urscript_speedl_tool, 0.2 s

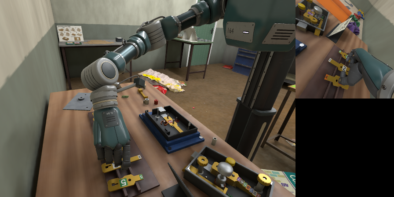R -59 327 296, 0 100 0, 41 0 -91, 22, tips 17 21 107, 17 73 107, 6 44 74, -10 40 66, -22 39 60. Base. Camera 361, 2 45 89, 100 -4 0

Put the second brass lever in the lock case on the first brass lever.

speedl(in_tool([0.004, -0.002, 0.037, 0.00, 0.00, 0.00]), a=5)
rq_move(197)
set_thumb([0.000, 0.000, 0.000])
set_index([0.000, 0.000, 0.000])
set_middle([0.000, 0.000, 0.000])
set_ring([0.000, 0.000, 0.000])
set_little([0.000, 0.000, 0.000])
set_base([0.000, 0.000, 0.00])
